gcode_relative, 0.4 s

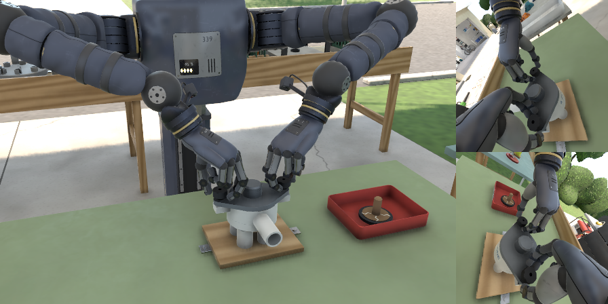R 511 -49 136, 0 -1 -100, 51 86 -1, 32, tips 15 23 124, 24 70 125, 6 70 125, -10 40 65, -22 39 59. L 508 87 135, 0 1 -100, -40 92 1, 32, tips 15 -23 124, 24 -71 126, 6 -70 125, -10 -39 64, -22 -39 59. Base. Camera 1221 -242 558, -87 26 -42, 28 96 0

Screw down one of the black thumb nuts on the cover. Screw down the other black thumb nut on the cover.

T1 G91 G1 X0.3 Y-0.2 Z0.4 A0.4 B-0.3 C27.3 S31.5
T1 M100 (ring) 0.0 1.1 -0.1
T2 G91 G1 X-1.2 Y0.7 Z-0.6 A0.1 B0.0 C27.1 S31.9
T2 M100 (ring) 0.0 -1.0 0.6
